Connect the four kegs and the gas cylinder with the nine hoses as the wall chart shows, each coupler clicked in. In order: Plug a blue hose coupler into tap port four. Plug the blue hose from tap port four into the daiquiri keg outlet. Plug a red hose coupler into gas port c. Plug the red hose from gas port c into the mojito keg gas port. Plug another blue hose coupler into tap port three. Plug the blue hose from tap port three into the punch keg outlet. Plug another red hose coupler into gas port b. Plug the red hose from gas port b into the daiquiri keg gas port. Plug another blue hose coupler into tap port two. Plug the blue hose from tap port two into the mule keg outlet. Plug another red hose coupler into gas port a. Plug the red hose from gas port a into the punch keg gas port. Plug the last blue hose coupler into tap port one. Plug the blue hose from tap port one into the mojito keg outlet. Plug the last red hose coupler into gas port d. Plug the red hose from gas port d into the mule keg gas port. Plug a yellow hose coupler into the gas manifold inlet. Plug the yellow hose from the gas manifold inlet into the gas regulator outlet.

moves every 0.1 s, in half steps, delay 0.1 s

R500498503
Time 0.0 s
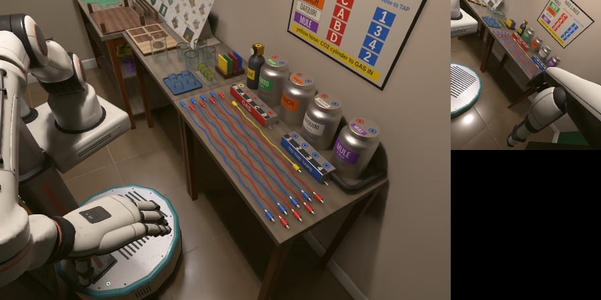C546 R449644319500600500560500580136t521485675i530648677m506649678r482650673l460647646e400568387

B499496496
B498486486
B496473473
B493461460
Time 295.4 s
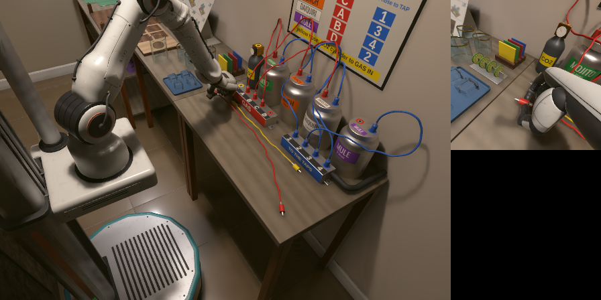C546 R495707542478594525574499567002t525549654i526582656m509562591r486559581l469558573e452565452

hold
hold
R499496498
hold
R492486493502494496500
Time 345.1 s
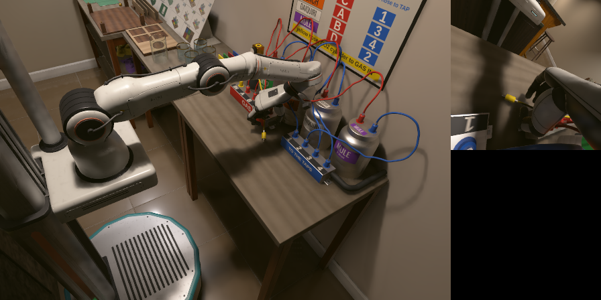C546 R547705486500600509400500501013t524542654i525591656m509562605r486557594l469555584e491616440

hold
hold
R495510478499498498500
R494522461496498498500
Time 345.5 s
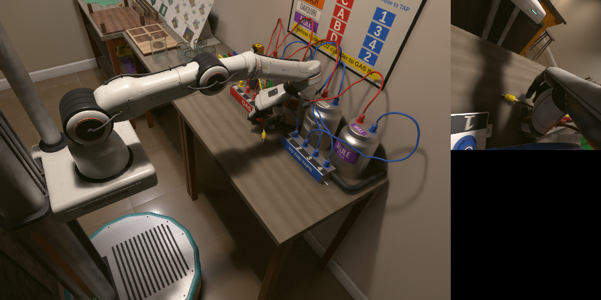C546 R547705486501600509400501501013t524542654i525591656m509562605r486557594l469555584e491614440

R494526461497498500500
R497524474
R497520484
R498514491
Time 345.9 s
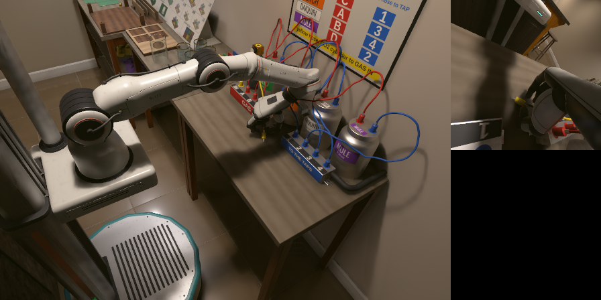C546 R547711479501600507400501500013t524542654i525591656m509562605r486557594l469555584e492613438

R499506496
hold
hold
hold
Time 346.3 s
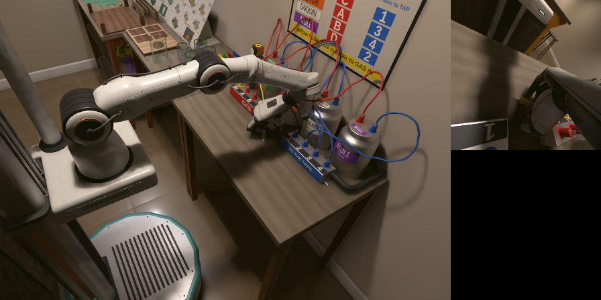C546 R547713478501600507400501500013t524542654i525591656m509562605r486557594l469555584e492613438

Rt500505500i500495500
hold
hold
Rt500502500i500495500
Rt500502500
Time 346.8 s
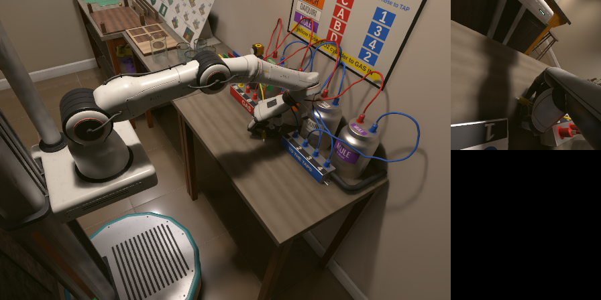C546 R547713478501600507400501500005t524547654i525586657m509562605r486557594l469555584e492613438

Ri501495500
Rt500500499i500499499r500500499
Rt501503498i501495497m500500497r500500496l501501497
Rt501507496i501493495m500500495l501501496
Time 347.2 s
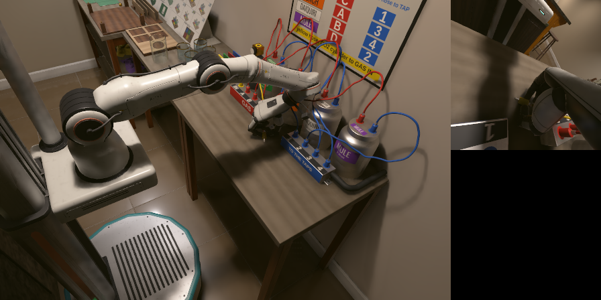C546 R547713478501600507400501500004t524547654i525583656m509562604r486557593l470555584e492613438

Rt501508496i501492496r500500496
Rt501510496i501492497m500500495r500500496l501501496
Rt501509497m500500496r500500496
Ri501493498m500500496r500501496l501501497
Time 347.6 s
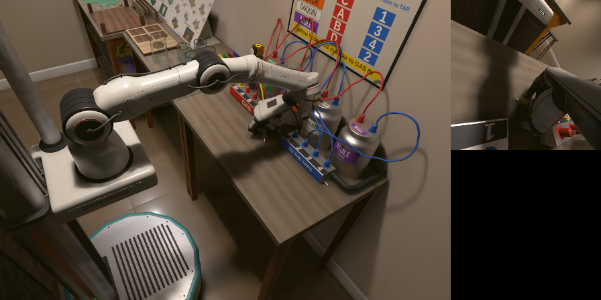C546 R547713478501600507400501500002t524548654i526582655m509562598r486557587l470557578e492613438

Rm500500496r500501496l500501497
R499496498m500500496r500501496l500501497
R499492498t502509496m500500496r500501496l500501497
R499484498m500501496r499501497l500501497
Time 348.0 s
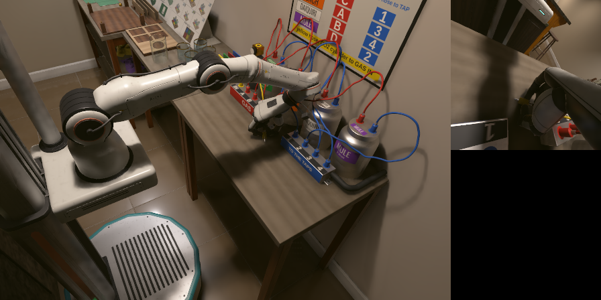C546 R547712478501600507400501500002t524549654i526582656m509562593r486558583l470558575e492613438

R496478498
R496468498m500502498r499502498l500501498
R499462498
R499468498
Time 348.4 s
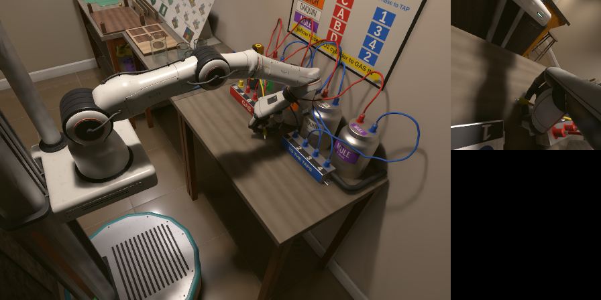C546 R547706478501600507400501500003t524549654i526582656m509564589r485560580l469559572e491608437

R496484498
R496496498
R499498498
hold
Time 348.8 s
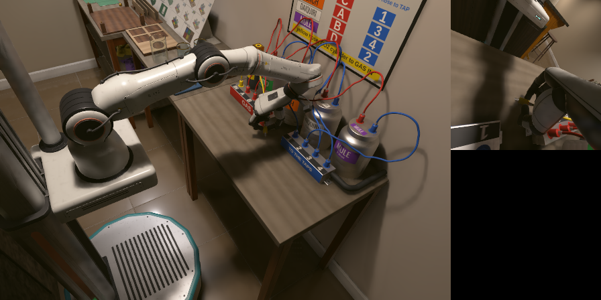C546 R547704478501600507400501500003t524549654i526582656m509564589r485560580l469560572e491607437

hold
R481474492498500504500
R463448489498500507500
R452422495508506507500
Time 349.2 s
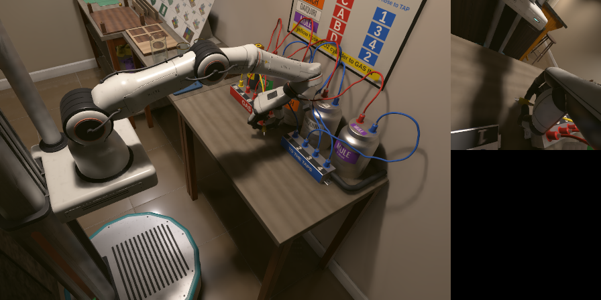C546 R543699477499600506400499500003t524549654i526582656m509564589r485560580l469560572e489601437

R444410501522514508500
R444400517535522508500
R445400534542528507500
R449402551547530504500
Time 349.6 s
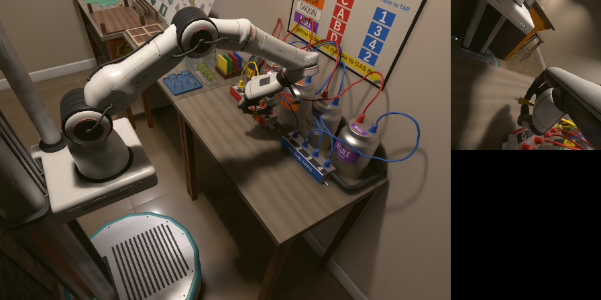C546 R531679483498596529401494514003t524549654i526582656m509564589r485560580l469560572e480575428

R452406562548532500500
R455406569549536497500
R456408573548536492500
R459412577545536489500
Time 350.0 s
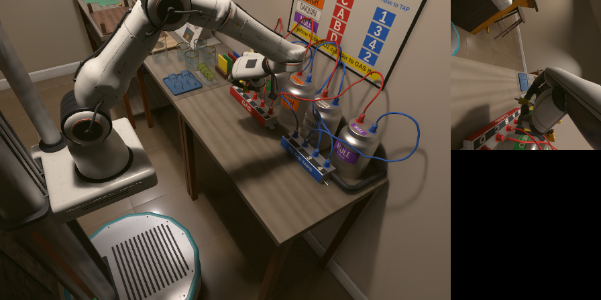C546 R523659499514580558407490536003t524549654i526582656m509564589r485560580l469560572e464556421

R461414583542536485500
R468418588538534480500
R475422597534532478500
R490432603528530477500
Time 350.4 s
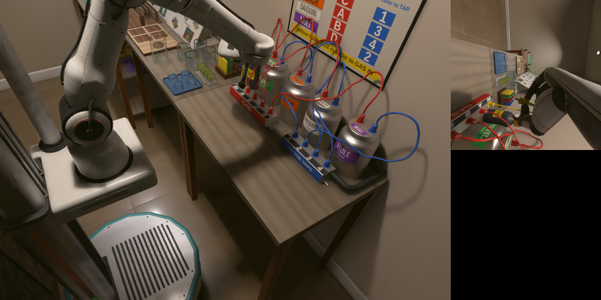C546 R518641519540559570418490556003t524549654i526582656m509564589r485560580l469560572e446545418

R504442607524528476500
R521456612520526477500
R535468613515526480500
R547482613512526483500
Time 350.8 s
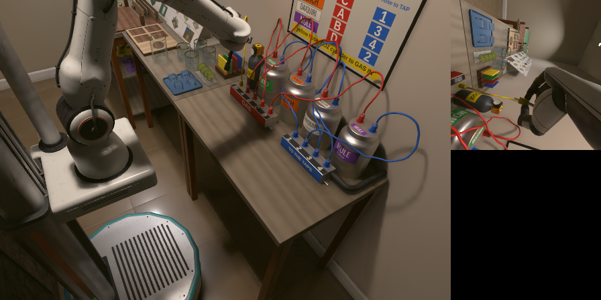C546 R524630544562542566430494571003t524549654i526582656m509564589r485560580l469560572e442545424

R556494609509526485500
R564502608506524488500
R566504604505522491500
R556504586505518491500
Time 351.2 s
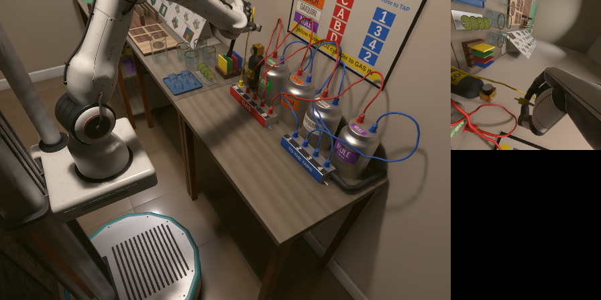C546 R539630567576535554443497582003t524549654i526582656m509564589r485560580l469560572e449554439

R540502563507512492500
R519498533
hold
hold
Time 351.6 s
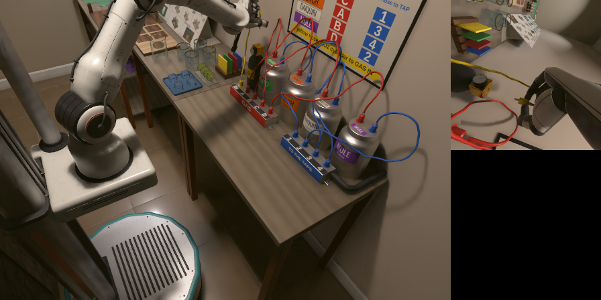C546 R544631576580532551448497585003t524549654i526582656m509564589r485560580l469560572e452560446

R499498498502500499500
R502498499
hold
hold
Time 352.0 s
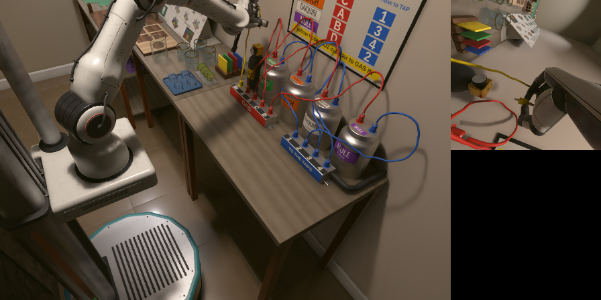C546 R545631576580531551448496585003t524549654i526582656m509564589r485560580l469560572e452560446

hold
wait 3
R500530497500502503500t503510496r500501499
R503562497498502507500
R504580499498502510500
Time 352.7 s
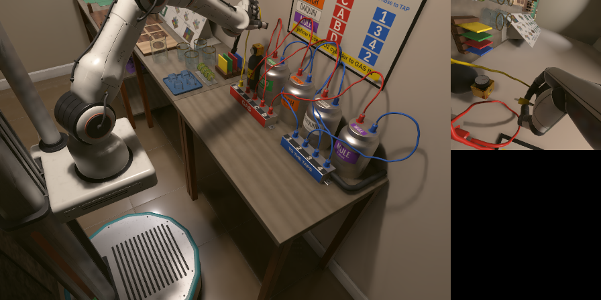C546 R545638576580534550448496586003t525549654i526582656m509564589r486561579l469560572e454563448

R506568498499502508500
R502548496499502506500
R501528494
R499514496
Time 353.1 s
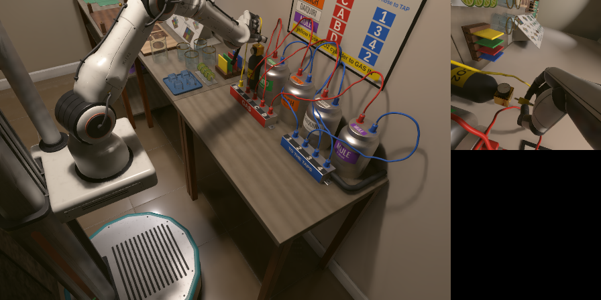C546 R546649576579537548450494586003t525549654i526582656m509564589r486561579l469560572e456567451

R499510496
R497508497
R497508497
R499506498
